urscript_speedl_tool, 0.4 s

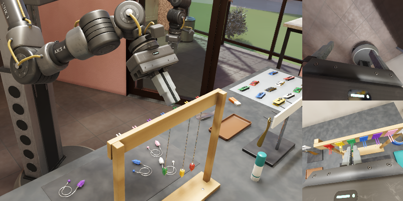R 59 310 557, 49 70 -53, -73 0 -68, 6. L 138 529 1418, 0 100 0, -26 0 -97, 110. Base. Camera 609, 2 49 87, 100 -4 0

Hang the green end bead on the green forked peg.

speedl(in_tool([0.022, -0.001, 0.027, 0.00, 0.00, 0.00]), a=5) # right
rq_move(254) # right
speedl(in_tool([0.000, 0.000, 0.000, 0.00, 0.00, 0.00]), a=5) # left
rq_move(0) # left
set_base([0.000, 0.000, 0.000])
